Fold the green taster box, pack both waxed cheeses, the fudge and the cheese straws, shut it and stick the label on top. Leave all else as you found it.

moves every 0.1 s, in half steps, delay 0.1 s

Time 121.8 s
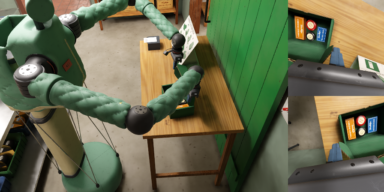C545 R548767508476597503485494599000e482689413 L534768584479597489481507598000e465679680

R489496543506508576500e533564637 L505496455469492570500
R497494540502508570500e528556648 L512492460475492566500
R493498523503506536500 L502498473486496533500
R479508504504502500500 L484506487496498498500
R463520491504500474500 L464518492504500474500
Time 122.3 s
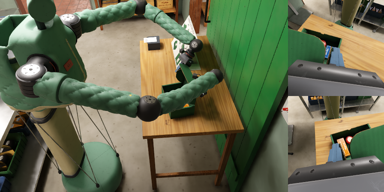C545 R547768517433573510497484599000e486698430 L537768575440573468469516594000e474687671

R457530489505500461500 L458530492510500461500e479494524
R461540490506500453500 L460540492511500453500e473494530
R466546493508500449500 L464546494510500450500e470498531
R474542496509500456500 L474542496507500455500e479504520
R480538496508500464500 L481538499506500464500e482504517
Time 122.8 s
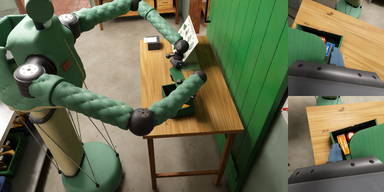C545 R537776515467593515489481598000e478698407 L526776573474593474477520595000e464684681

R485534494506500470500 L485536500506500470500
R487534490505500472500 L485536505506500470500
R488536482505500467500e479512466 L482540512507498468500
R490532477505502467500e476512462 L483538515507498468500
R495504470505502478500e479504466 L487530510505500472500
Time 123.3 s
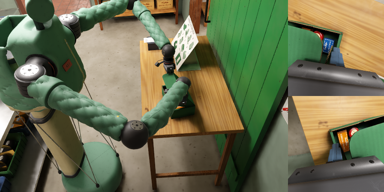C545 R534786513498598520482480596000e471699395 L523786574505598480483521596000e458686686

R498472462503500488500e481490466 L490524503503500476500
R504436454502500494500e485472468 L494514500503500486500
R504418452498494499500e487460469
R499414476483466500500e517442511
R490424509470434501500e546434557
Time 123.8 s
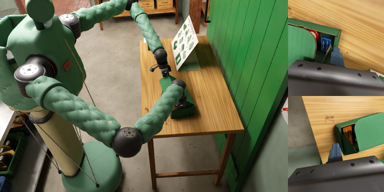C545 R534774502506598520476482595000e468689387 L521790575519597482486521597000e455688688

R486440535470416501500e551444575
R486454546476410501500e545460575
R487468553486410498500e539474570
R487478559493408497500
R485484563498406499500
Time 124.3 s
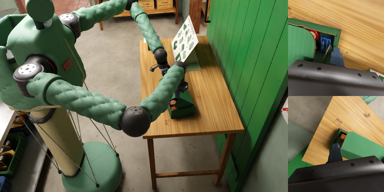C545 R532761512500600501419499559000e477678400 L521790575519597482487521597000e456687688

R487484564500410500500e528502563
R487488557500422500500e524502557
R490492541500442500500e518506546
R494494521500466500500e512506529
R496496505
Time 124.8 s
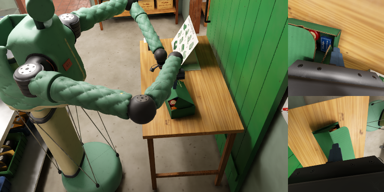C545 R529759528500600500401499487000e483676413 L521790575519597482486521597000e456687687

L497500497500500500500
L501494498
hold
hold
L496498500
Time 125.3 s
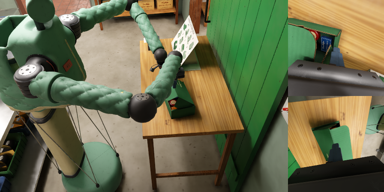C545 R529758528500600500402500483000e483676414 L522790575519597482486521597000e456688688

R496496498
L496498500
R496496498
L498498499
hold
R499500497500498500540
R501504498500496500540
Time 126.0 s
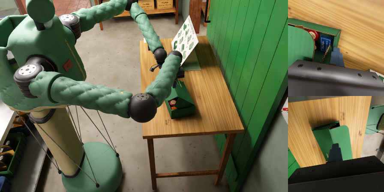C545 R529758529500600500402500483000e483676414 L521790576519597482486521597000e455688688

R503512499500496500540
R501524498501498498540
R498538499501500498540
R496550498500500500527
R499554497e505534519
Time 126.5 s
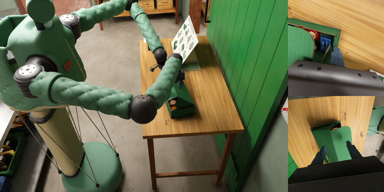C545 R530764529500600500402500480076e483679414 L521790576519597482486521597000e455688688

R505548498
R511536500 L496484505501498503500
R510532502 L492462519499496508500
R510530502 L490434535498496510500e476470521
R510526502 L487416547e461464532
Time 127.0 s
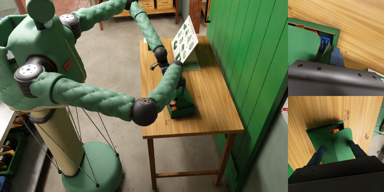C545 R532777529500600500402499480082e484687418 L521785579515597482484521596000e451684691

R510522502 L494422558506498507500e469466524
R511520500 L509450568520498515500
R510522497 L520470567527498519500
R506526496 L519482553523500518500
R497524497 L514488536516500513500
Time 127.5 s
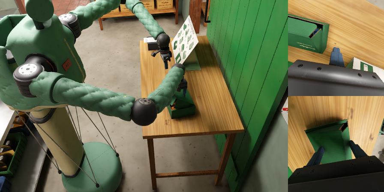C545 R535783530500600500402500480082e484690420 L522771595505600494481506598000e448677694

R489522495 L507492516
R486516497 L497494501504500502500
hold
R493502497 L496496498
hold
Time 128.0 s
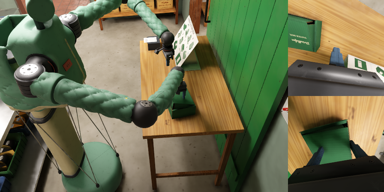C545 R534787529501600500402501480083e484692419 L524769599500600500480500598000e448676694

hold
hold
R483506495501498503527
R473512493
R475518492
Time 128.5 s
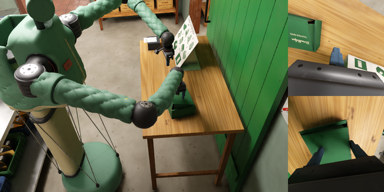C545 R532788529501600500402501480088e483692419 L524770599500600500480500598000e449676694

R487520495
R493520497
R494518498e505512519
R496516498e505512519
R496512498
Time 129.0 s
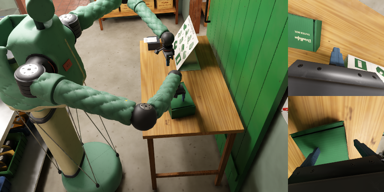C545 R530793529500600500402500479109e483695418 L524770599500600500480500598000e449677694

hold
hold
hold
R499476497 L489500528500510494534
R506450496 L475502561503524488500e447500535
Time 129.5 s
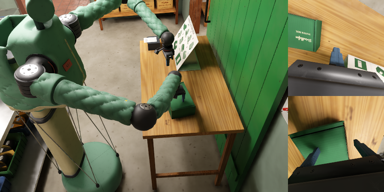C545 R530793529500600500402501479110e483695418 L523770601502600500483500599000e446677696

R532432496 L461502594503536482500e412498552
R559432492 L453500615505544478500e384500561
R583450488 L451502625505548476500e366508560
R597468485 L454500624506550474500e357506554
R602484483 L455504622506548474500
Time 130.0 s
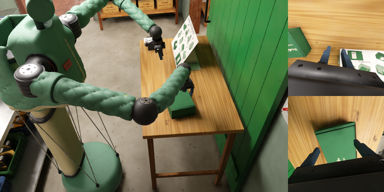C545 R545779527500600500402500479110e484688420 L513771628520598500519497598034e419677709

R601484485 L454504619505548476500
R586486485e515506558 L453502621505550476500
R560488490 L452500619505548476500
R533490492 L451500616505546476500e376502503
L453500610505546476500
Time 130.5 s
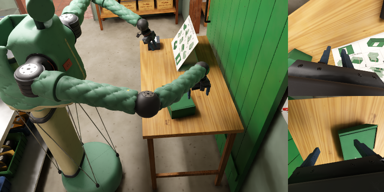C545 R567776524499600500402499480110e487688429 L501773661539592491558484580034e376677718

R499496497 L459500602505542478500
L463500591506538481500e438494494
L466500583505536483500e451506493
L465500585503536482500e454514492
L464500583503536482500e458524492
